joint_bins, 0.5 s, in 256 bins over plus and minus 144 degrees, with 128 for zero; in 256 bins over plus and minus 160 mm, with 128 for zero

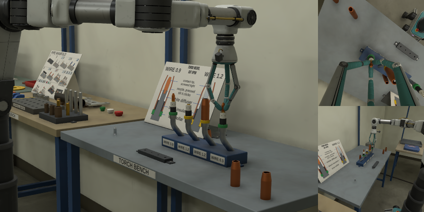R joints 88 71 -88 70 -91 88 95, 540 -532 192, 0 0 -100, 10 99 0, 5, tips 0 -9 199, 8 5 199, -8 4 199. Torso joints 434. Base. Camera -818 -1569 482, 70 69 -17, 70 -71 1

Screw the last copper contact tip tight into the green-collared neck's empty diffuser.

129 128 126 128 128 128 174 0 128 119 132 140 135 134 115 135 134 128 128 128 128
